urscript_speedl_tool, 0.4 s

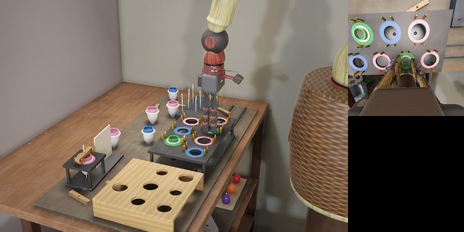R 122 583 1221, 1 100 0, 39 0 92, 29. Base. Camera 687, 0 41 91, 100 0 0

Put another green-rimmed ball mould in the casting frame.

speedl(in_tool([0.000, 0.000, 0.000, 0.00, 0.00, 0.00]), a=5)
rq_move(179)
set_base([0.000, 0.000, 0.000])
